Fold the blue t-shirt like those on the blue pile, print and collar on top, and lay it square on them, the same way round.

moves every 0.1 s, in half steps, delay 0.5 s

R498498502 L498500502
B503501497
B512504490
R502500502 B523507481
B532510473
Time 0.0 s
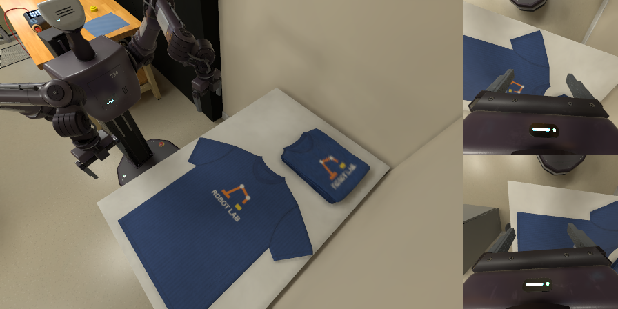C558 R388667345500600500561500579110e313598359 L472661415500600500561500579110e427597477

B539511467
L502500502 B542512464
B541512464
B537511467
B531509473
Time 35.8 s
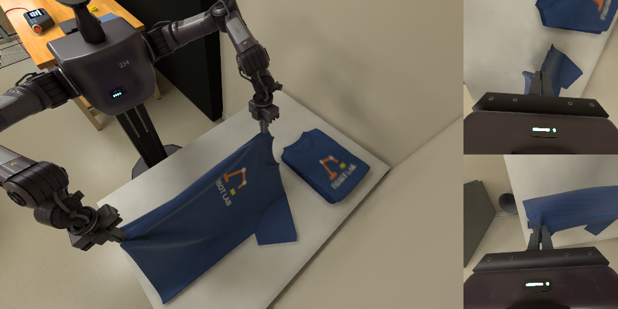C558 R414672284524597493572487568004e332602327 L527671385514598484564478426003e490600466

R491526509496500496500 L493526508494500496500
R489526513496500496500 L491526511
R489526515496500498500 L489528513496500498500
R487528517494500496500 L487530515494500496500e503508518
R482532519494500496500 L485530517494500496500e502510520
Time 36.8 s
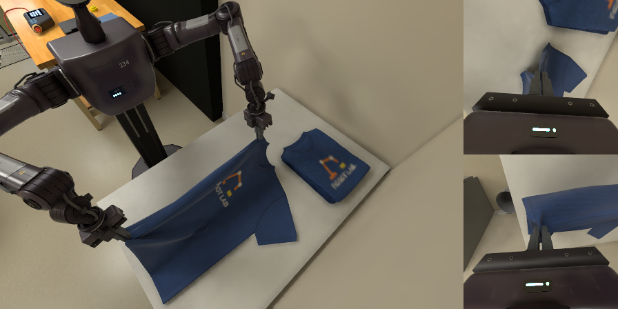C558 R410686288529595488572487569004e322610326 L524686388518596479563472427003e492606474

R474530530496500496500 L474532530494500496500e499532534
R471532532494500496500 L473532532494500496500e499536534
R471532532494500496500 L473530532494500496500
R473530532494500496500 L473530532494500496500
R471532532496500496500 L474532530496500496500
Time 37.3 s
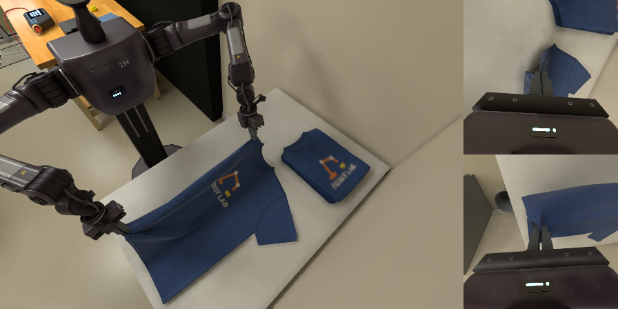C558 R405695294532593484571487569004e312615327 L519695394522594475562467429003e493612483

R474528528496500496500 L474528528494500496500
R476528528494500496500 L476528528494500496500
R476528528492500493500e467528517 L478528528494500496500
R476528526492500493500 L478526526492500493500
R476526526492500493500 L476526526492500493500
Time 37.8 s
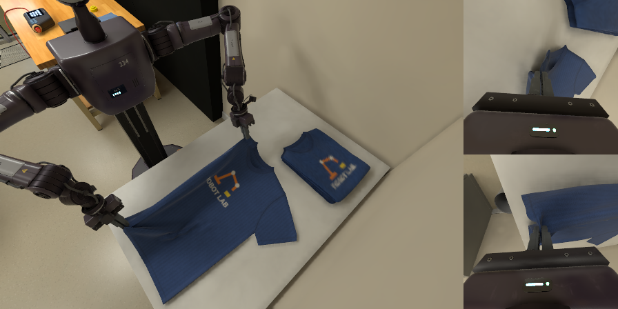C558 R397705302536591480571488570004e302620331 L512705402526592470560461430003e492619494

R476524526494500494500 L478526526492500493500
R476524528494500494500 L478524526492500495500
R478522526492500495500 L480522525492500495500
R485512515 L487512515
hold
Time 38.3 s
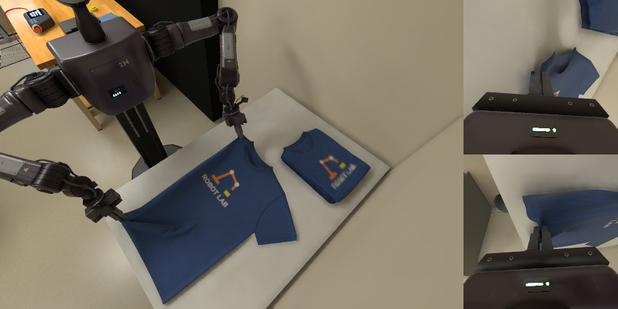C558 R391712309540589476570488570004e292627336 L506712409530589466559455432003e488625504

hold
R500500500
L500498502500500498500
R498498502500500498500 L498498504
hold
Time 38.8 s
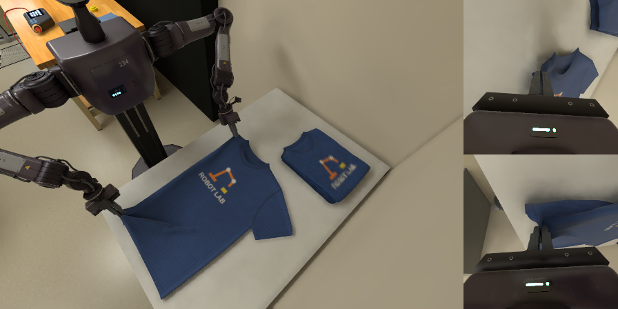C558 R385719316544585470570489571004e285630342 L501719415534585461556448436003e483630513

hold
R498498502
hold
hold
hold
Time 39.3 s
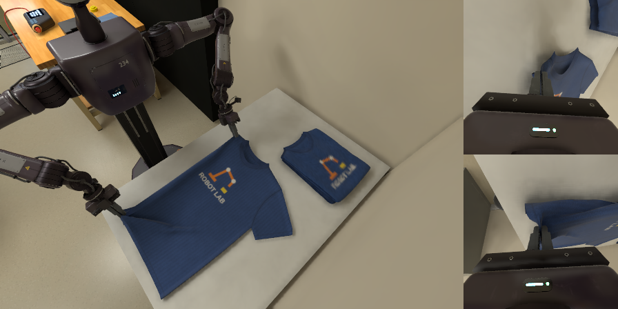C558 R386719315544585470570488571004e284630343 L501719415534585461556448436003e483630513

R489508511496500498500 L491508511496500498500
R478518520494500496500 L482518521494500496500
R472520524494500496500 L478520526492500493500
R472520524492500493500 L478520528492500493500
R474520522492500493500 L482520527494500496500e482502525
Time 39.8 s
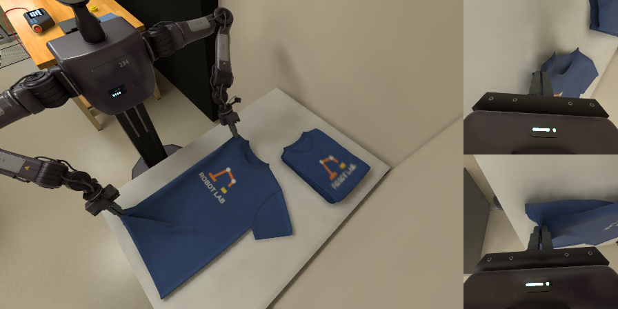C558 R385719315545585471570488571004e284630343 L501719415534585461556448436003e483630513

R476518520494500496500e487496513 L482518523494502496500e487496517
R479516518494500496500e491490511 L484516523494500494500e489496515
R477516518494500496500 L484514523494500494500e489496513
R479512518494500496500 L484512521494500496500e491496509
R480512521496500496500e496494502 L482512521494500496500e496496506
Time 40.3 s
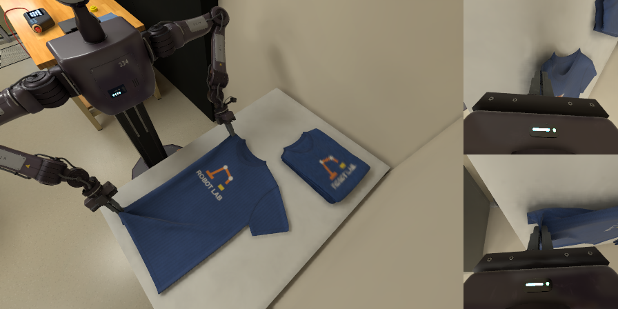C558 R380724321548581466569489572004e279632349 L496724421538582457554443438003e478632520

R482512519496500496500e502492496 L484512519494500496500e500498502
R485512517496500496500 L487510517494500496500e502498500
R487510515496500496500 L489510515e504498498
R487508513496500498500 L489508515496500498500e504498498
R487506513496500498500 L489506513
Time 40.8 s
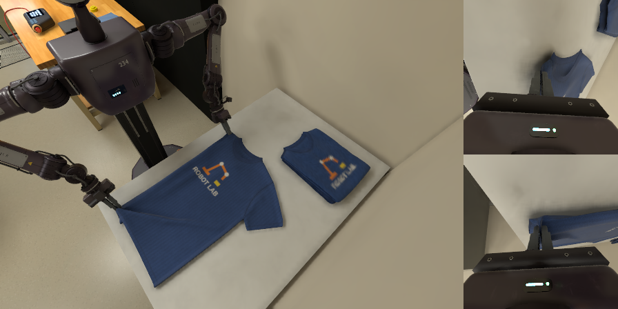C558 R374729326551577463568489572004e275630353 L492729427541578453551437441003e474631524

R489506511 L491504511498500498500
R493504508498502500500 L494502506
hold
R498498502500500500500 L500500502
hold
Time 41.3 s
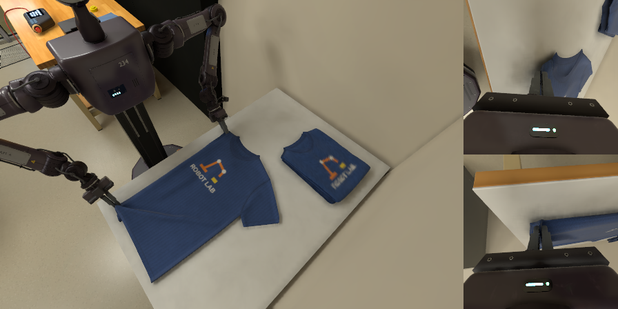C558 R371732330554574460568490573004e275629353 L488732431543575450549434443003e474630524

hold
hold
R494500498498502502514 L498498502500500498511
R490500493498504504523 L500496502500500498514
R489500493498504504500
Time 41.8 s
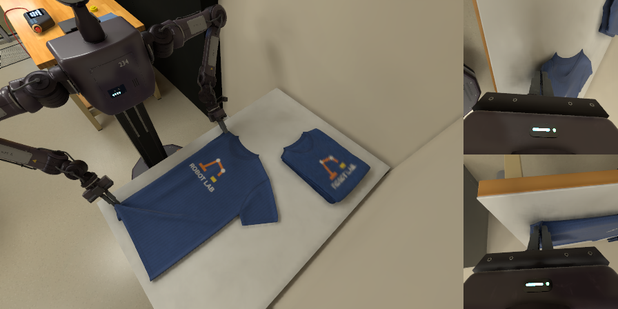C558 R370732331554574459568490572004e275629353 L488732431544574449549433444003e475630524

R489498493496504504531 L500496500498500500517
R489498493496506504500
R490498493496506504518 L500496500500500500505
R492498493496504504500
R492498495498504504500
R494498498 L498498500
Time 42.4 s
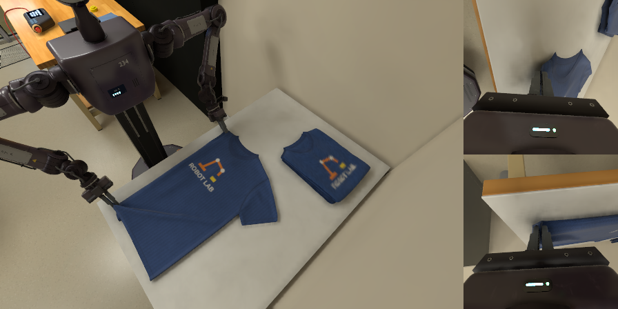C558 R369732330552574457570492571011e275629353 L488732432544574450548433444005e474630524

R496498500 L498496500
R496492504 L496492504
R493486508500502502503 L493486510502500500503
R489480509500502504500e489482513 L489480515502500502500
R487476511500502504505 L485476515502500502504
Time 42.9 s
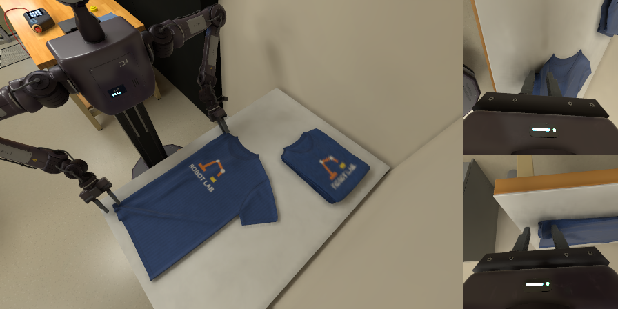C558 R366732328547574453573497568044e275629353 L488731431544574449548433444024e474630524

R487474513 L485474517e477478518
R489474511500502502500 L487474517502500502500
R491478511 L487480513
R493480508502500502500 L491482507502500502503
R500480502504500504500 L498480502504500502500
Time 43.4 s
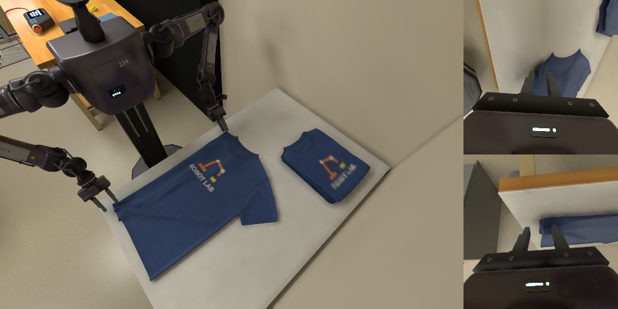C558 R365729328545575452574498567044e274627355 L487729433543575450549434443027e471628527

R504478496504500504503 L502476496504500504500
R502484496 L504484498e481504513
L500494502502500500500e479518514
Le479524514
L498500502e479526514
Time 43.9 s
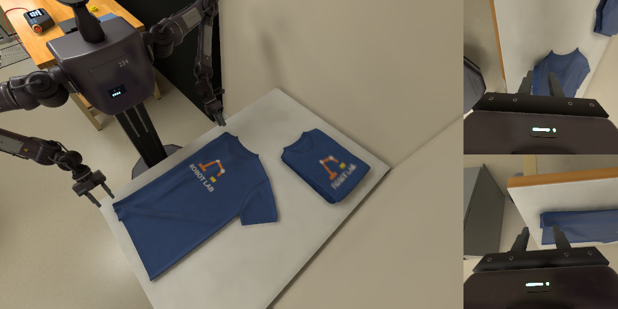C558 R362723331543576452575500566049e270622362 L483723436542577451550436442031e465622532

Le477526516
Le473528516
Le471528518
Le467532517
Le465536511
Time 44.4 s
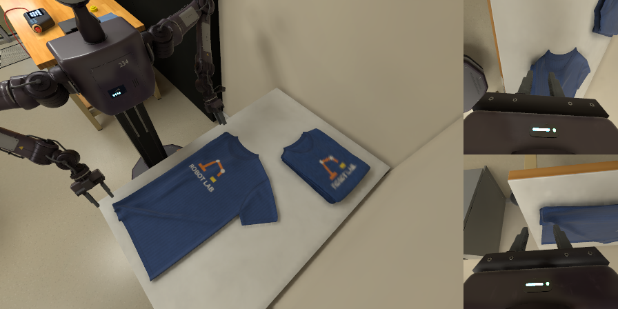C558 R362720330541578453575500566052e269621364 L484720436541578453551438440031e459624536

Le461538515
Le457542511
Le455544509
Le458544503
Re493510511
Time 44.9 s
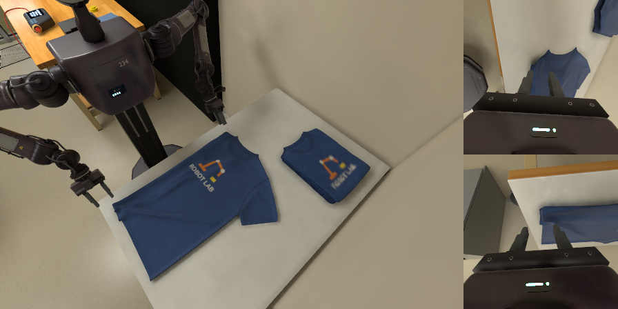C558 R362720330541578453575500566052e269621364 L484720436541578453551438441031e452632540

Re488522523
Re488522523
Re488522523 Le496504500
R498498502502500500500e488524527
R500498502e488528529 Le498504498
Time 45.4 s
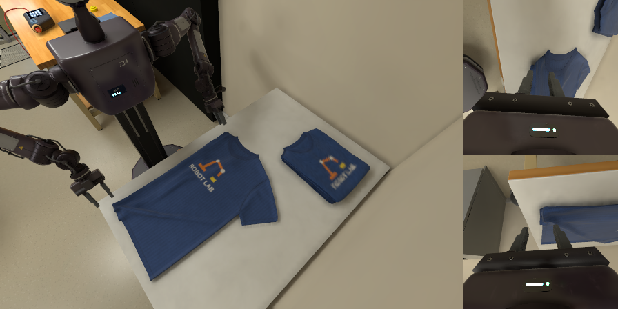C558 R362720330541578453575500566052e269621364 L484720436541578453551438441031e440644542

Re491532533
Re491534535
Re493536538
Re493538542
Re497542544
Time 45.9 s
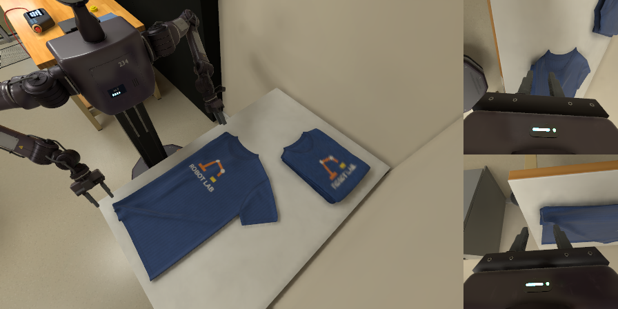C558 R362720330541578453575500566052e266627370 L484720436541578453551438440031e439645542

Re500546546
R502496500e501540536 L500496498500500502503
R506484496504500502500e504528504 L502484494504500504500
R509474493506500504500e514552503 L507474490506500504500e521520488
R513468487508500507500e526584496 L511468487508500507505e530542478
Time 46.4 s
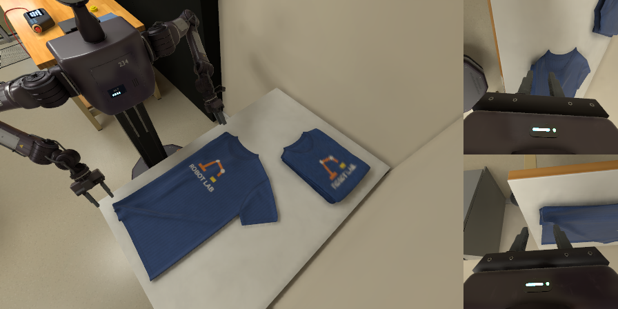C558 R362720330541579454575500566052e263637381 L484720436541578453551438440031e439645542

R515460485511500509500 L515460485509500509500e579506466
R516456479513500511503e525456356 L520458481513500511504e630450452
R518460473513500513500e535404340 L524462476515500513500e637420437
R524464470515500515504e552396352 L526464470517500513500e624420423
R529466468517500515500e566404375 L527466468517500513500e605432416
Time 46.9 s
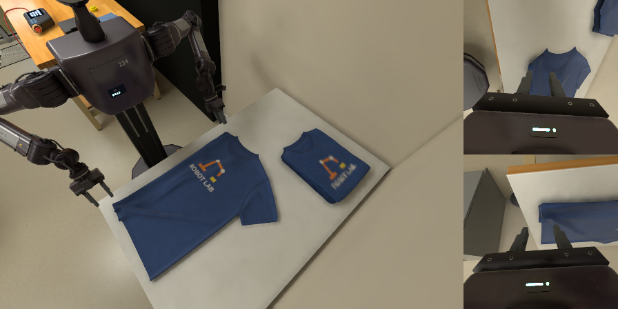C558 R363717329540580455575500566052e264649388 L485717435539580455552440439034e442647541

R531468468517500515500 L529468466517500513503
R533470468517500515500 L529470464517500515500
R535472463517500513500 L533472460517500515500
R537474459517500513503 L535474459517500513500
R537476457515500515500 L535476457515500513503
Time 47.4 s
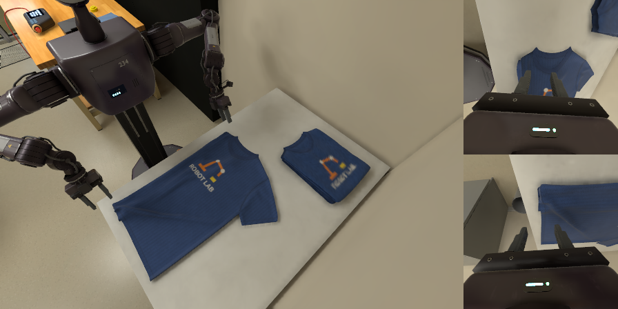C558 R369706323531588465575500566056e274639357 L490706429530589465558454433040e470637527

R537478457515500513500 L537480457515500513500
R537482459515500513500 L537482457515500513500
R537486459513500511500 L533486456513500511500
R535490461511500511500 L533490460511500509503e508470418
R531492462509500511500 L533492464509500509500e504476420
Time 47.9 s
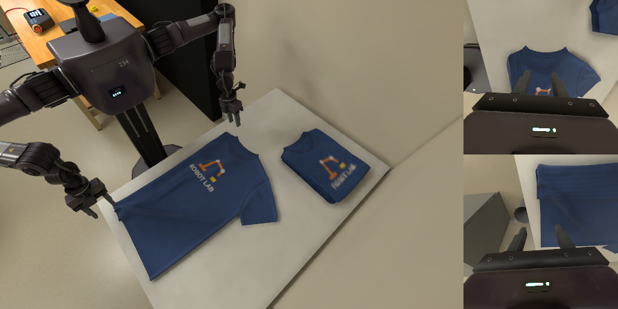C558 R379698312518596480575500566059e294619335 L500698418518596480563474427043e488621504

R529494466509500509500 L529492468509500509500e500480426
R524496474508500507500 L522496474508500507500e497486434
R515498483504500504500 L516496481504500502500e496488452
R505496492 L504498494502500500500
hold
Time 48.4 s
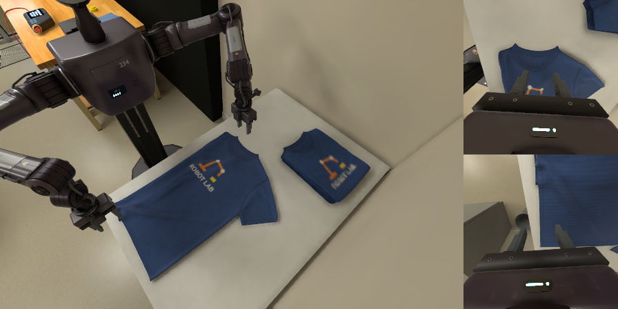C558 R390694300505600494575500566059e317610327 L510694405506600494565492425049e493611481

L498498504
hold
R502504498 L502502498
R506510494 L507506490
R509514491 L511512485
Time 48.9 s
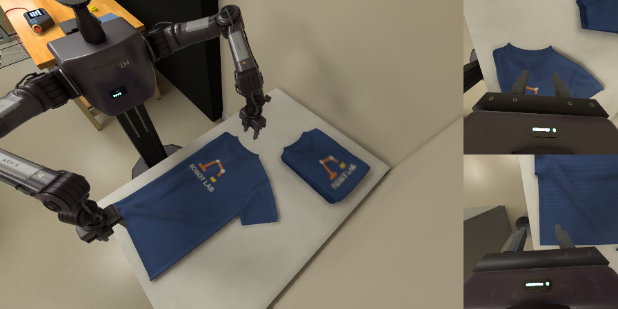C558 R396694294500600500575500566059e330607325 L516694399500600500565500424049e493607468

R511516487502500498500 L514516481
R511520485 L514518477
R513524485 L516522473
R515528483 L518526471
R516530481500500498500 L518528471
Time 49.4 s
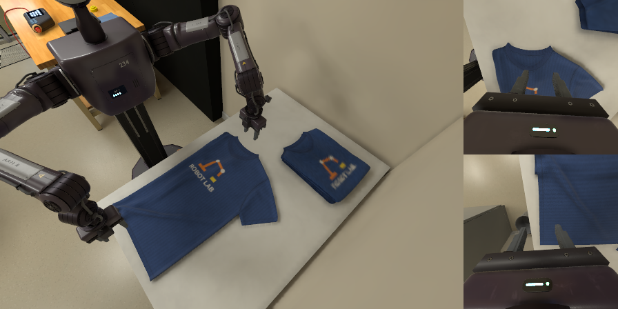C558 R396694293500600499575501566059e331608325 L517694398501600500566499424049e493607466

R516532481 L518530471
R515536483 L518534473
R515538485500500498500 L516536475
R513538487 L516538477
R511538487500500498500 L514538481
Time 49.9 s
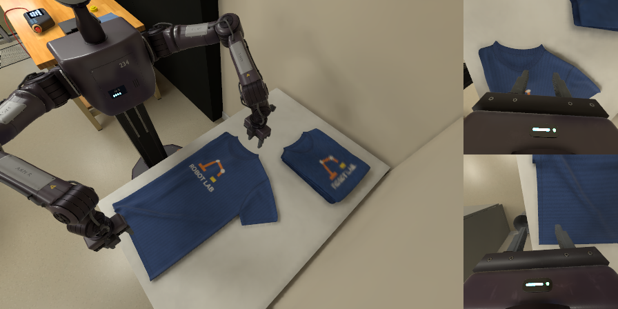C558 R400701289500600501575499566059e337611324 L521700391500600500566500424049e492611457

R509538489 L511540483
R509540493500500498500 L509540487
R504540496 L505540490
R502538500502500498500 L502540496
R500536502 L500538500
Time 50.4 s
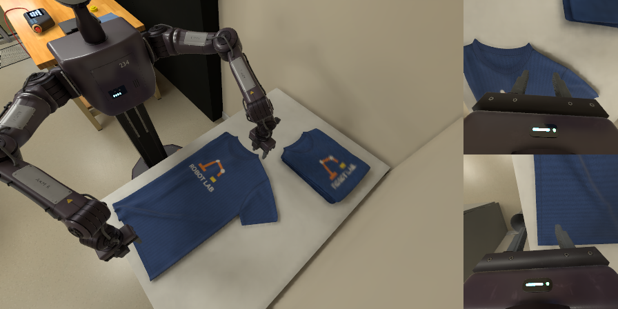C558 R405712283502600502575498566059e345617323 L527710383500600500565500424049e490617445

R500536502 L500536502
R500534502 L498536504
R498532502 L498534502
R498528502 L498532504
R498524504e522514504 L496528504
